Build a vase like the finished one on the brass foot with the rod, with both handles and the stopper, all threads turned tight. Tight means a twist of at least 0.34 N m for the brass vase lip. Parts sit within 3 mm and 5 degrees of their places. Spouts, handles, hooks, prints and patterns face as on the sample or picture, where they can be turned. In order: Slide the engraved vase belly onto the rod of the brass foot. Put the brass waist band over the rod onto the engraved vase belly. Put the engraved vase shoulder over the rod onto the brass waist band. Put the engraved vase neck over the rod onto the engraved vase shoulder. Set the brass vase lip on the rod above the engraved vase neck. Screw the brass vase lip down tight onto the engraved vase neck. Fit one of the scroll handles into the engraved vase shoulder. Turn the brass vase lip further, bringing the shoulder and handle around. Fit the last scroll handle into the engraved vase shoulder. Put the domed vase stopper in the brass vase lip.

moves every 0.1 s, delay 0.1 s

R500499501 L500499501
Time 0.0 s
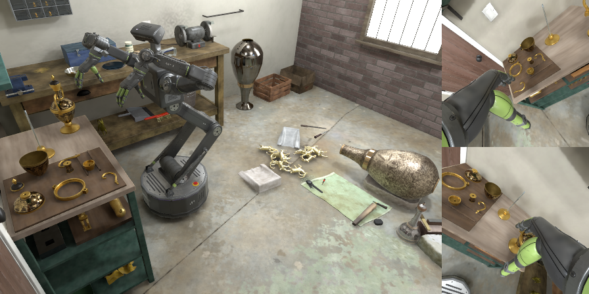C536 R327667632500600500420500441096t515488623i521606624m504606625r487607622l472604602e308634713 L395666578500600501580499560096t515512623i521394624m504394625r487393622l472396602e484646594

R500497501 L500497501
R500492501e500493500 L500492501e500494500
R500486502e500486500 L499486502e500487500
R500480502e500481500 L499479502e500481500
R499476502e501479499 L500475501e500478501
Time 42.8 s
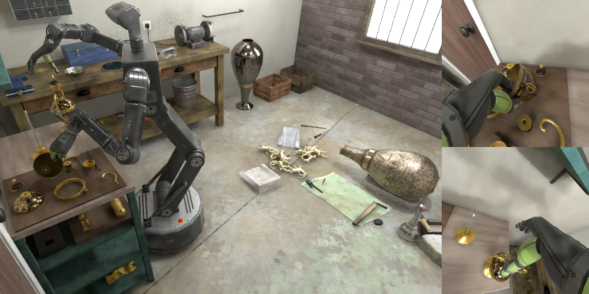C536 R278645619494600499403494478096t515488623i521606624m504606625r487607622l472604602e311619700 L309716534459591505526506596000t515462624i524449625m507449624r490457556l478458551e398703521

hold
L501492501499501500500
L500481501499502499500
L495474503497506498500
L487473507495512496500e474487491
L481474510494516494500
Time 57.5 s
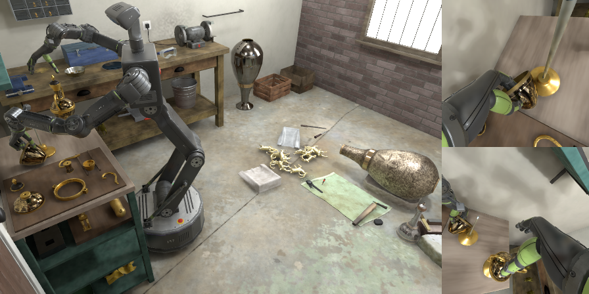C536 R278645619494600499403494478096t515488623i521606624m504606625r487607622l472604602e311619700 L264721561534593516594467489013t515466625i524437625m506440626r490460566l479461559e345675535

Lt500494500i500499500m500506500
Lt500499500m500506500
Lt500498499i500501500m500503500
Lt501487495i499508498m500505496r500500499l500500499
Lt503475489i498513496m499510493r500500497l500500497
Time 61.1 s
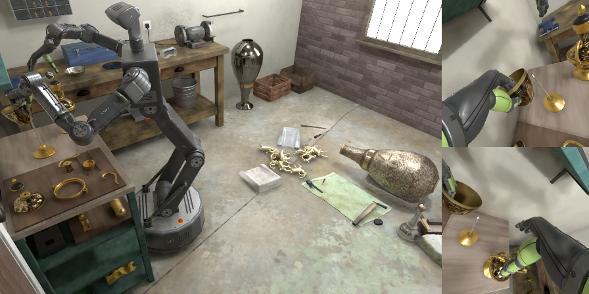C536 R278645619494600499403494478096t515488623i521606624m504606625r487607622l472604602e311619700 L277664563479597513588525460000t515459624i523443624m507446624r490457556l478458551e359670513

L497476534504509517500
L499493535504508515500
L501506530503506512500
L502507517502503507500
L502502506
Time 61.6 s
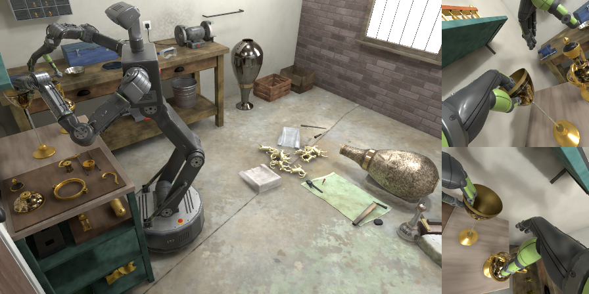C536 R278645619494600499403494478096t515488623i521606624m504606625r487607622l472604602e311619700 L275658579458588523572548451000t515459624i523443624m507446624r490457556l478458551e358674517

L501499500
hold
hold
hold
L501499500501501502500
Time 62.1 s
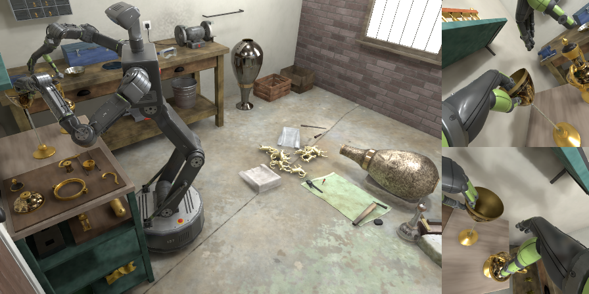C536 R278645619494600499403494478096t515488623i521606624m504606625r487607622l472604602e311619700 L275659579457587524572549451000t515459624i523444624m507446625r490457556l478458551e358676518

L501500498502501502500
L501501497502500502500
L500501498502500503500
L500501498502500503500
L501501498502500502500i498509496
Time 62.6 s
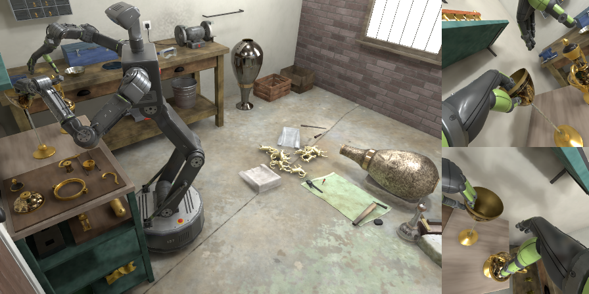C536 R278645619494600499403494478096t515488623i521606624m504606625r487607622l472604602e311619700 L274660579454585527570553452000t515459624i523444624m507446625r490457556l478458551e360678518

hold
L501499500501500501500
hold
hold
L502499501500500501500
L503500502499500501500
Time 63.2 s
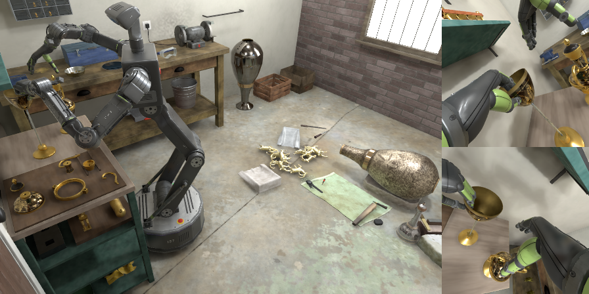C536 R278645619494600499403494478096t515488623i521606624m504606625r487607622l472604602e311619700 L274660578453584528569554453000t515459624i523443624m507446625r490457556l478458551e361679518

L503501501
L502502501500499501500
L501503500
L501503500
L501503500
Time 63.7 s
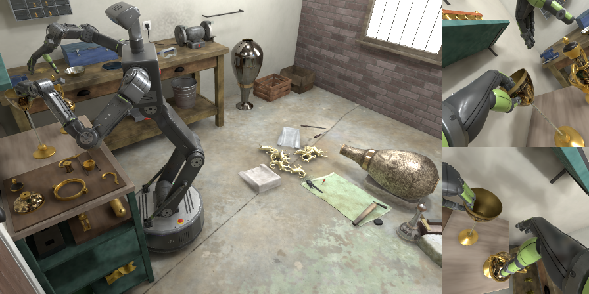C536 R278645619494600499403494478096t515488623i521606624m504606625r487607622l472604602e311619700 L274662579452584527569555453000t515459624i523443624m507446625r490457556l478458551e362681518

L501503500
L502503500
L502502500
hold
L501499501
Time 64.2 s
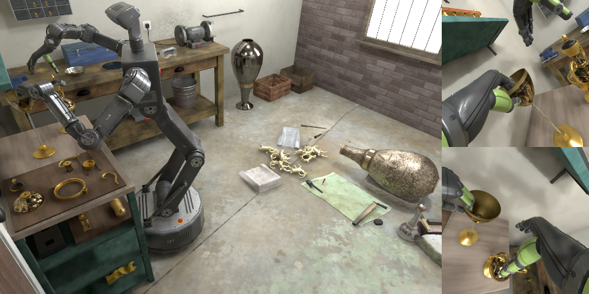C536 R278645619494600499403494478096t515488623i521606624m504606625r487607622l472604602e311619700 L274665578452584527569555453000t515459624i523443624m507446625r490457556l478458551e363682518

hold
hold
L502514500
L502529500
L501538500
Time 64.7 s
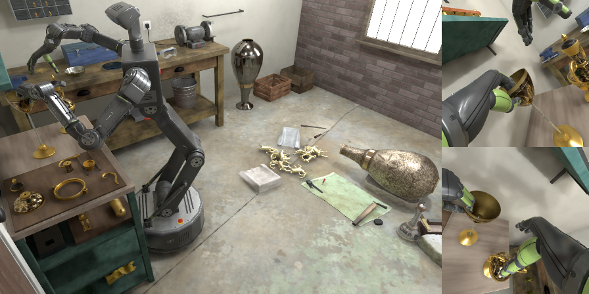C536 R278645619494600499403494478096t515488623i521606624m504606625r487607622l472604602e311619700 L274667579452584527569555453000t515459624i523443624m507446625r490457556l478458551e364683518

L501536500
L501536500
L501535500
L501535500
L502536500
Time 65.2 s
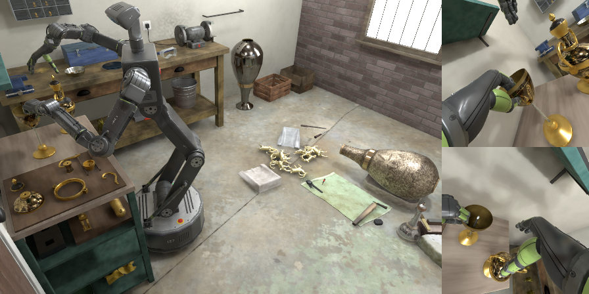C536 R278645619494600499403494478096t515488623i521606624m504606625r487607622l472604602e311619700 L274688578452584527569555453000t515459624i523443624m507446625r490457556l478458551e373692519

L502536501
L501536500500500501500
L501535500
L501534500
L501523501
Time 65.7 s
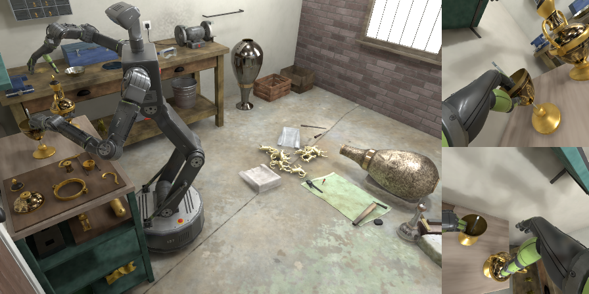C536 R278645619494600499403494478096t515488623i521606624m504606625r487607622l472604602e311619700 L274708578452583527569555453000t515459624i523443624m507446625r490457556l478458551e380697521

L501511501
L502505500i499509497m498516491
L502504500
L501502500
hold
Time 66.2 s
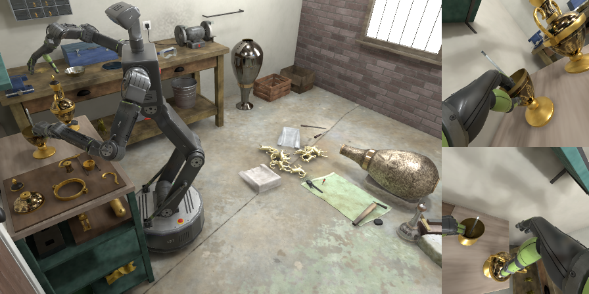C536 R278645619494600499403494478096t515488623i521606624m504606625r487607622l472604602e311619700 L274716579452583527569555453000t515459624i523443624m506446625r490457556l478458551e382699522

hold
Lt501486495i500504499m499508496
Lt499500500i500501500m500501500
Lt500502500i500498500m500498500
Lt500504500i500496500m500496500
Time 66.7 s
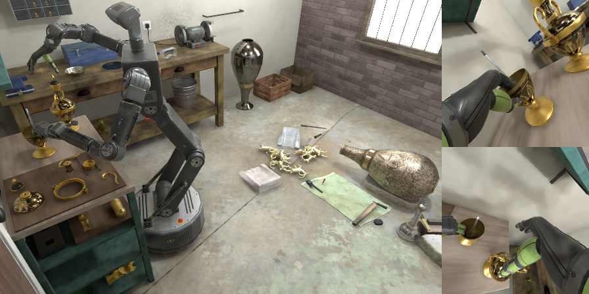C536 R278645619494600499403494478096t515488623i521606624m504606625r487607622l472604602e311619700 L274716579452583528569555453002t515461624i523443625m506445625r490457556l478458551e382699522

L501500501t500510499i500490500m500490499r500501502l500501501
Lt500511500i500488501m500489500r500503503l500501504
Lt500508500i500494500m500493500r500502506l500501503
L501499500t500503501i500501501r500501504l501501506
Lr500500503l501501504
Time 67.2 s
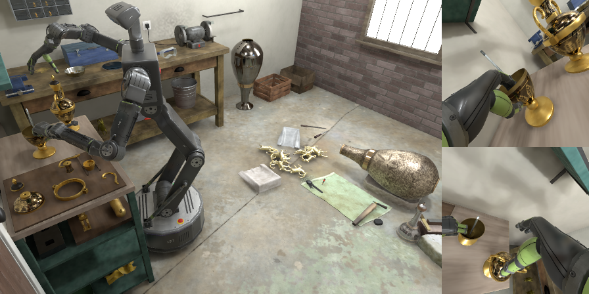C536 R278645619494600499403494478096t515488623i521606624m504606625r487607622l472604602e311619700 L274717579452583528569555453024t515472624i523432625m506434625r490460561l478460554e382699522

Lr500500502l501501504
Lr500500502l500500502
Lr500500502
Lr500500502l500500501
L502492500r500500502
L503481499
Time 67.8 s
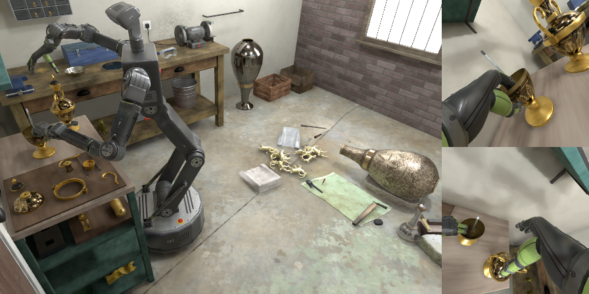C536 R278645619494600499403494478096t515488623i521606624m504606625r487607622l472604602e311619700 L274716579452583528569555453023t515472625i523435626m506434625r490460565l479461559e382699522

L505467498499501499500
L507455498499501498500
L513459489498501496500
L523477475497501494500
L523491473497501495500
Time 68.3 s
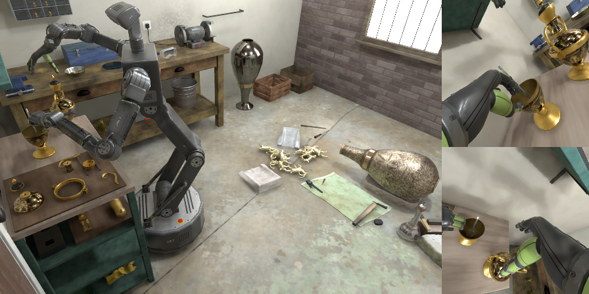C536 R278645619494600499403494478096t515488623i521606624m504606625r487607622l472604602e311619700 L278699575456586526570551451023t515472625i523435626m506434625r490460566l479461560e380694517

L513498485
hold
hold
L500499502
hold
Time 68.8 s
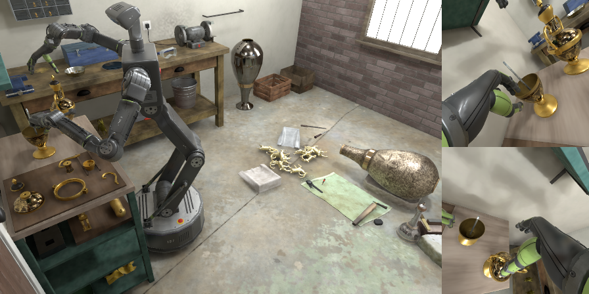C536 R278645619494600499403494478096t515488623i521606624m504606625r487607622l472604602e311619700 L283699568459588524572548449023t515472625i523435626m506434625r490460566l479461560e384690511

hold
Lt500504501i500494501m500504498
Lt500516502i498481502m499516486
Lt500530500i497468500m499521470
Lt500534498i493467497m500518460
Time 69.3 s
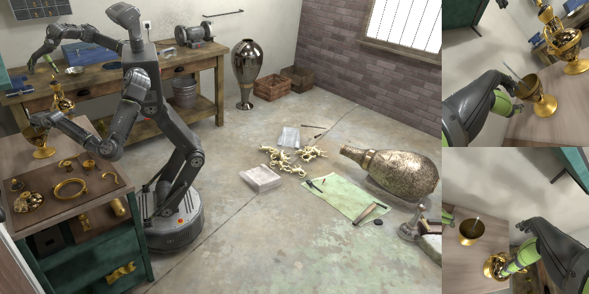C536 R278645619494600499403494478096t515488623i521606624m504606625r487607622l472604602e311619700 L283699569459588524572548449032t515481626i522422628m505445616r490460566l479461560e384690511

Lt501526497i494478496m501508468
Li495490497m501501480
hold
Lm500499496
hold
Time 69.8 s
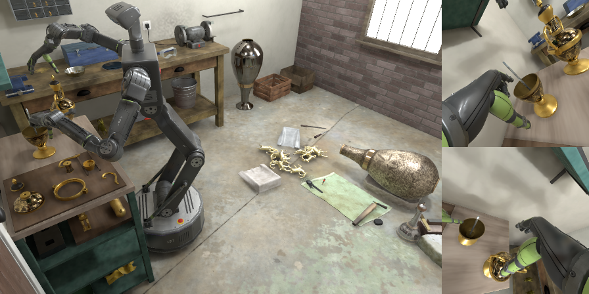C536 R278645619494600499403494478096t515488623i521606624m504606625r487607622l472604602e311619700 L283699569459588524572548449072t516512623i515394624m506457575r490460566l479461560e384690511

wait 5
R495499507500501501500 L505501495500500499500t499487502i500506502
R489499515499502501500 L510504489499500498500t500483500i500512502
R482499524499504501500 L515507482498501497500t500484497
R477499529500505502500 L519508478498501496500t500488491i500511497
R478499528500504502500 L521510474497501496500t501488484i500510492
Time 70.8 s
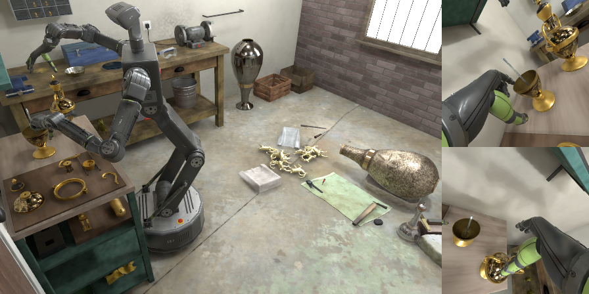C536 R273645625493600499402493481096t515488623i521606624m504606625r487607622l472604602e312621704 L287701564461589523573545448050t515496623i515405626m506457574r490460566l479461560e388688508

R482499523500503501500 L522511472497501495500t500490486i500512484
R490499514 L523512471497501495500t501489491i501511485
R497499505500501501500 L523512471497501495500t500490497i501510490
R501499500 L524512471497501495500t501495499i502510497
L524511471497501495500i501507499
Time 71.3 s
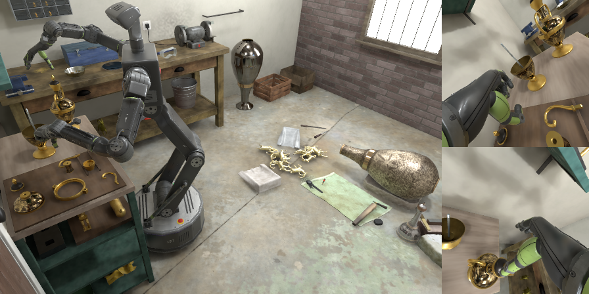C536 R265645634491600499401491486096t515488623i521606624m504606625r487607622l472604602e314623709 L298708549469593519575536445024t517479607i516424608m506457574r490460566l479461560e401681499

L523511472497501495500i501505500
L523512472497501495500i500504500
L523512471496501494500t500499500
L523512471496501494500t500496500
L523512472497501495500t499499500i500502500
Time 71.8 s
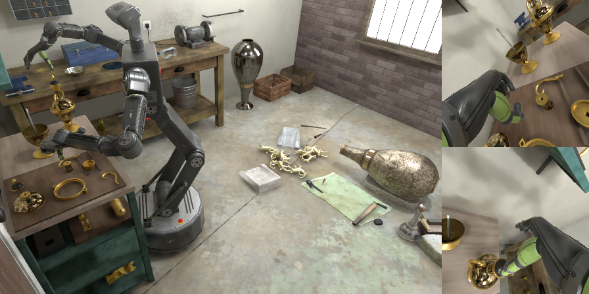C536 R265645634491600499401491486096t515488623i521606624m504606625r487607622l472604602e314623709 L311715532479597514577526442018t517477606i517432608m506457574r490460566l479461560e412671494

L524512472497501495500t500494498i501507497m500500498r500500498l500500498
L523511472497501495500t500498499i500503499m500500499r499500500l501500500
L523511472496501495500t501499500i500498500m500500501r500500501
L523512472496501495500l500500501
L523512472497501495500
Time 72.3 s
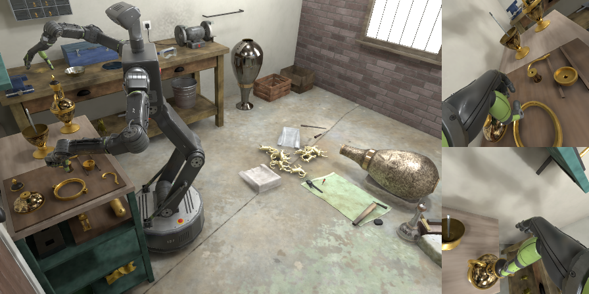C536 R265645634491600499401491486096t515488623i521606624m504606625r487607622l472604602e314623709 L323722517488599509578515439011t517473605i518436607m506457573r490460566l479461559e420662492

L523513472497501495500
L523514473496501495500
L521517475496501495500
L519520478497501495500
L513521486498501496500
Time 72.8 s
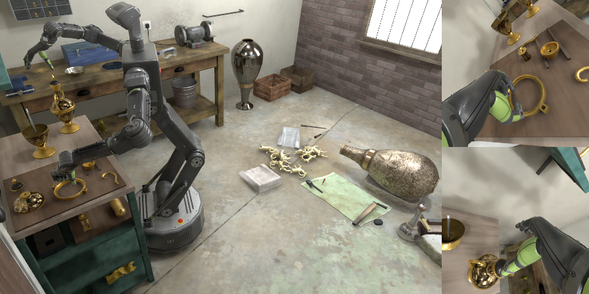C536 R265645634491600499401491486096t515488623i521606624m504606625r487607622l472604602e314623709 L336730501497600503578504437014t518473606i518433607m506457575r490460566l479461560e424656491

L507520493498501498500
L503511498
hold
L501499502
L501499502
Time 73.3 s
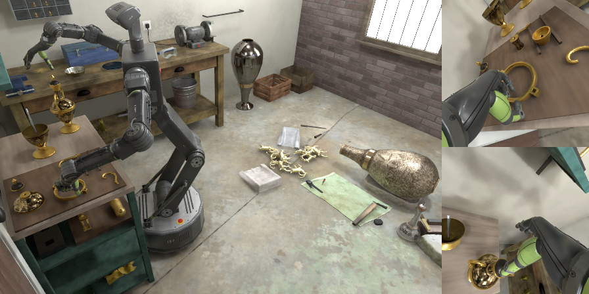C536 R265645634491600499401491486096t515488623i521606624m504606625r487607622l472604602e314623709 L339738496500600501577500436014t518473606i518433607m506457575r490460566l479461560e423661492

hold
hold
L502504502
L503509503
L503512503
L502511502
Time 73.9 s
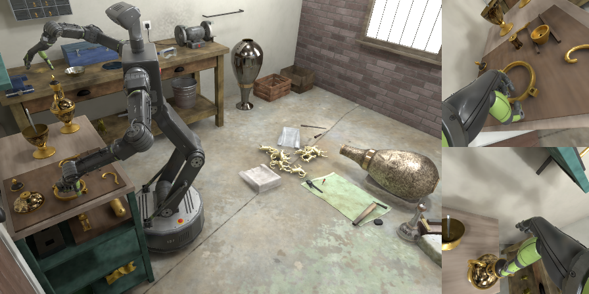C536 R265645634491600499401491486096t515488623i521606624m504606625r487607622l472604602e314623709 L340741497501600501577500436014t518473606i518433607m506457575r490460566l479461560e424662492

L501511501
L500511501
L500507501
hold
hold
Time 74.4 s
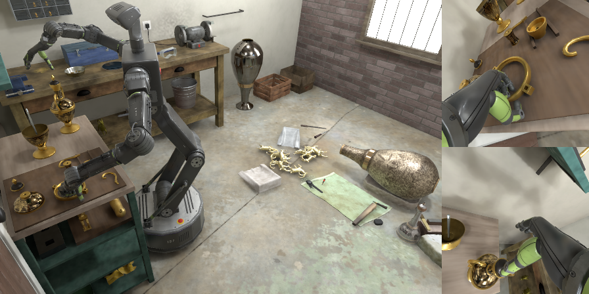C536 R265645634491600499401491486096t515488623i521606624m504606625r487607622l472604602e314623709 L340747497500600501577500436014t518473606i518433607m506457574r490460566l479461560e423667494

Lt500495500i500505500
hold
hold
Li501505500
Lt500499500
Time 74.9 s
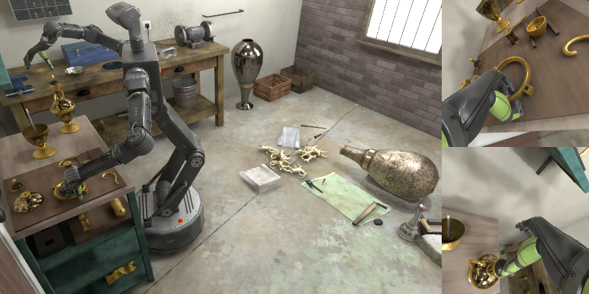C536 R265645634491600499401491486096t515488623i521606624m504606625r487607622l472604602e314623709 L340747497500600501577500436007t518469606i518437607m506457574r490460566l479461560e423667494

Lt500498500i501505500
Lt500501500i500505500
Lt500502500i500505500
Li500505500
L501499501t500495498i500503498m500500499r500500499
Lt501485493i502511492m500500497r500500497l500500498
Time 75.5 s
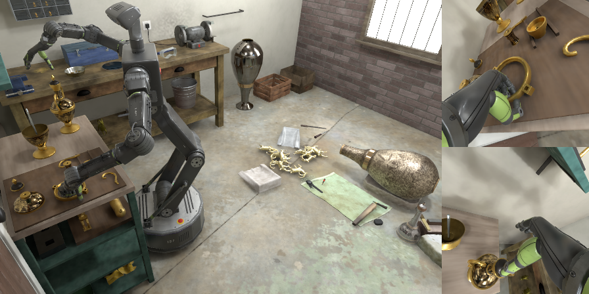C536 R265645634491600499401491486096t515488623i521606624m504606625r487607622l472604602e314623709 L340747497500600501577500436004t518470606i519444608m506457575r490460566l479461560e423667494

Lt502477488i504518486l501500497
L501497501500499500500t503477487i504520485m500500497r500500497
L501491501t503476486i502521485m500500497r500500497l501499497
L500484501500500500500t504476485m500500497r500500497
L500481502m500500497r500500497l500500498
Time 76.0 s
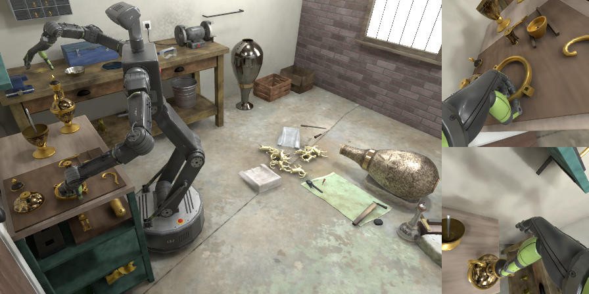C536 R265645634491600499401491486096t515488623i521606624m504606625r487607622l472604602e314623709 L340746497501600501578500437000t517466606i519446607m506456571r490460562l479461556e423666493

L501482502i505521484m500500497r500500497l500500498
L501488501
Li506522482m500500497r500499497l500499498
L500497501
Lm500500497l500499498
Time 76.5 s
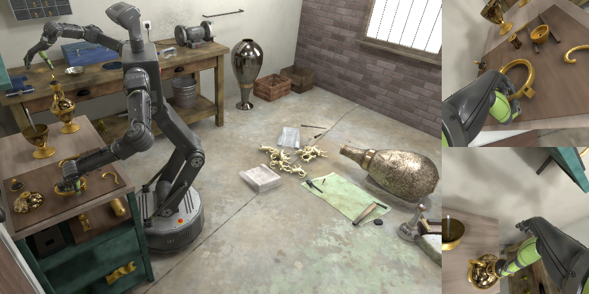C536 R265645634491600499401491486096t515488623i521606624m504606625r487607622l472604602e314623709 L340740497501600501577499437000t516465606i519445608m506456566r491460558l479460553e424661492

Lm500499498r499499499
hold
hold
L500497502t506477484m500499499r500498499l500499499
hold
hold
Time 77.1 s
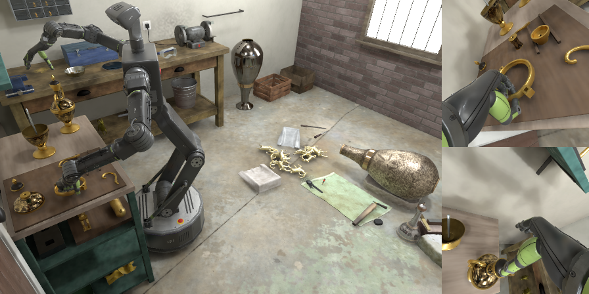C536 R265645634491600499401491486096t515488623i521606624m504606625r487607622l472604602e314623709 L340740497501600501577499437000t516465606i519445608m506455563r490458556l478458551e424661492

hold
L498489505501499501500
L493479509501497501500
L486470516500494500500
L480467522500492500500
L476465527500492501500
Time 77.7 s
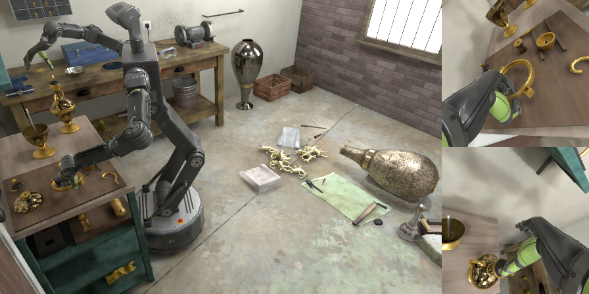C536 R265645634491600499401491486096t515488623i521606624m504606625r487607622l472604602e314623709 L337733501501600501580500440000t516465606i519445609m506455562r490457556l478458551e423657491

L475465528501491501500
L476465529501491501500
L478466529501491501500
L478466530501491501500
L478467531501491500500
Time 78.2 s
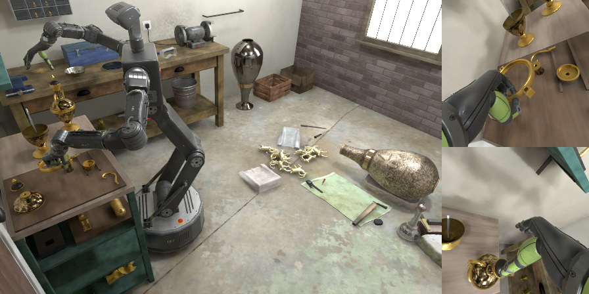C536 R265645634491600499401491486096t515488623i521606624m504606625r487607622l472604602e314623709 L323715515501600501589500454000t516465606i519445608m506455562r490457556l478458551e418659490

L479467532500491500500
L480467533500491501500
L481467533501491501500
L481467534501492501500
L481468533500492501500
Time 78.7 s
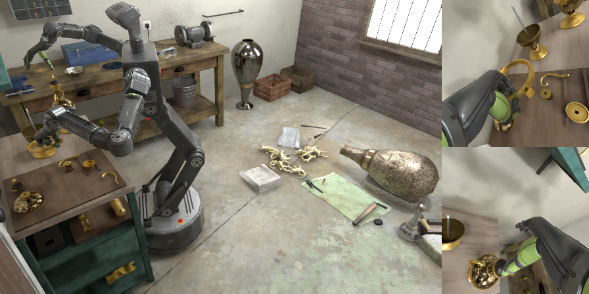C536 R265645634491600499401491486096t515488623i521606624m504606625r487607622l472604602e314623709 L312698531501600501595500469000t516465606i519445608m506455562r490457556l478458551e402669494

L481468534500491500500
L481468534500491500500
L481468535500491501500
L481470536500491501500
L480472536500492501500
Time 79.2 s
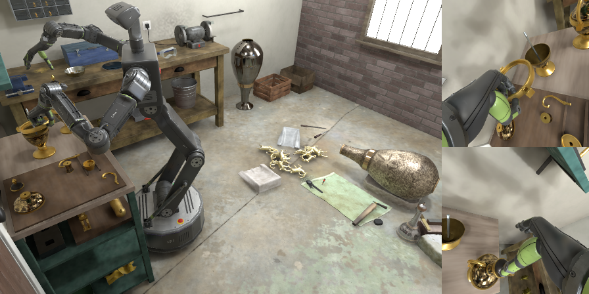C536 R265645634491600499401491486096t515488623i521606624m504606625r487607622l472604602e314623709 L301682549500600500599500485000t516465606i519445608m506455562r490457556l478458551e376671502

L479474537500492501500
L479477537500491501500
L477483538501491501500t507477484
L475490539501492501500
L475502538500492501500
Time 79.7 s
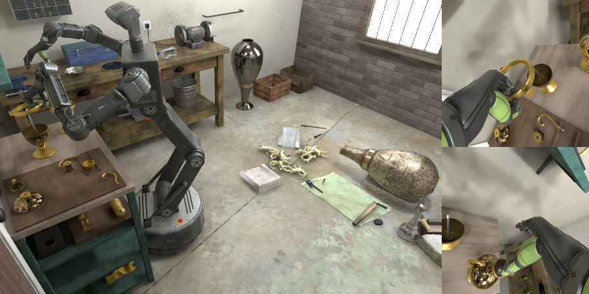C536 R265645634491600499401491486096t515488623i521606624m504606625r487607622l472604602e314623709 L289670569500600500600500501000t516465606i519445608m506455562r490457556l478458551e352665518

L476512535500492501500
L480519528500492501500
L486520520500494501500
L494513510500497501500
L499504503
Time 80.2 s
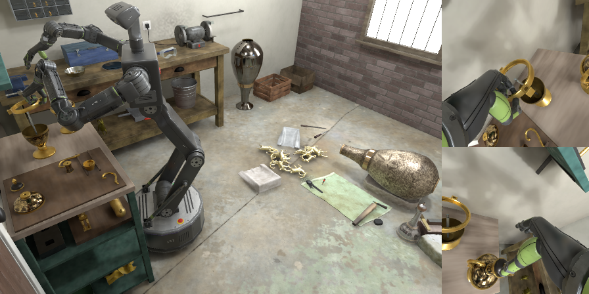C536 R265645635491600499401491486096t515488623i521606624m504606625r487607622l472604602e314623709 L277677586500600500599500515000t517465606i519445608m506455562r490457556l478458551e341665535

hold
hold
hold
hold
L502498498
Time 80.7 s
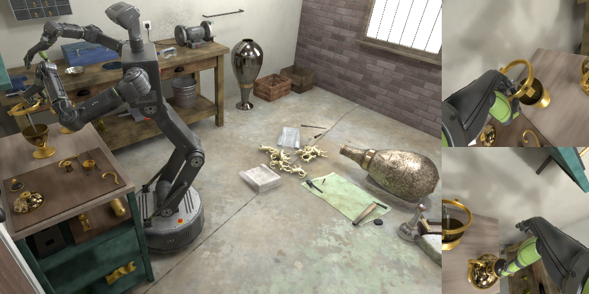C536 R265645634491600499401491486096t515488623i521606624m504606625r487607622l472604602e314623709 L276678587500600500599500516000t517465606i519445608m506455562r490457556l478458551e341666536

L502498497
hold
hold
hold
L502497500500497506500
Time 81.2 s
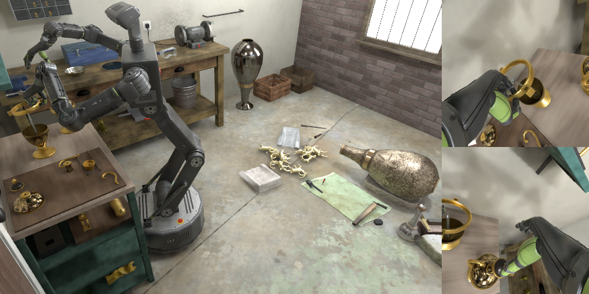C536 R265645634491600499401491486096t515488623i521606624m504606625r487607622l472604602e314623709 L276678586500600500599500516000t517465606i519445608m506455562r490457556l478458551e341666535

L501497500500494511500
L501497499500493512500e504505495
L502497499500494511500
L502497500500496508500
L501498500
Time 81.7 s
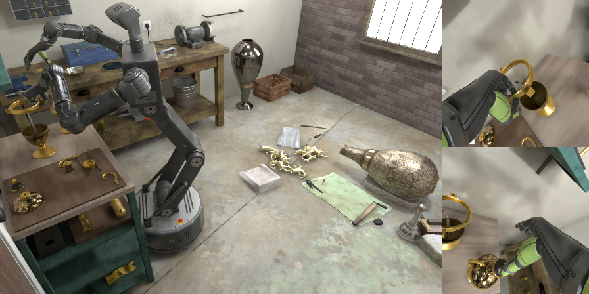C536 R265645634491600499401491486096t515488623i521606624m504606625r487607622l472604602e314623709 L276677586485599499596515524000t517465606i519445608m506455562r490457556l478458551e343668533

hold
hold
L502509499499500500500
L502520499
L501530499
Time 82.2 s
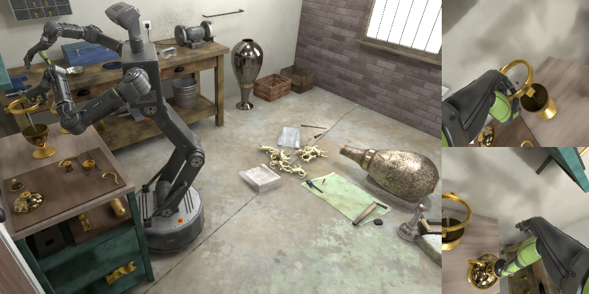C536 R265645634491600499401491486096t515488623i521606624m504606625r487607622l472604602e314623709 L275679586482598499595517526000t517465606i519445608m506455562r490457556l478458551e343670533

L501535499
L502539499e512517496
L502538499
L501530499
L501521500
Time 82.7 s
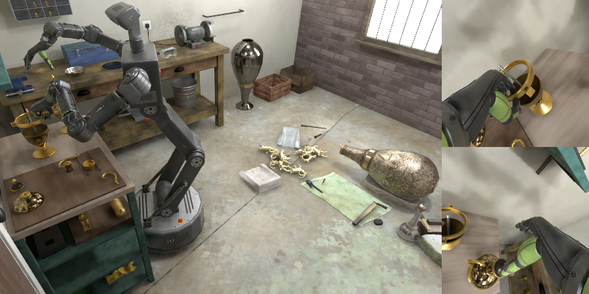C536 R265645634491600499401491486096t515488623i521606624m504606625r487607622l472604602e314623709 L275699586483598498595517526000t517465606i519445608m506455562r490457556l478458551e349679532

L501514500
L502511500
L502505499
hold
hold
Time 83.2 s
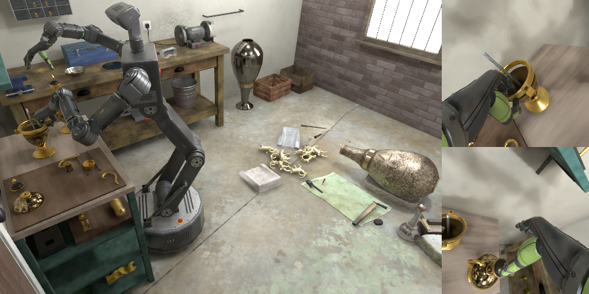C536 R265645634491600499401491486096t515488623i521606624m504606625r487607622l472604602e314623709 L276707586483598498595517526000t517465606i519445608m506455562r490457556l478458551e352683532

hold
L501500500499501501500
L501501501
L502502501499501501500
L502502501
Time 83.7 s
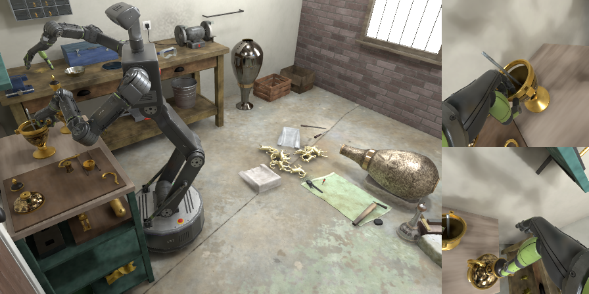C536 R265645634491600499401491486096t515488623i521606624m504606625r487607622l472604602e314623709 L275708586482598498595518525000t517465606i519445608m506455562r490457556l478458551e352683532

L501502500
L501502499
L502502499
L502502500
L501502500
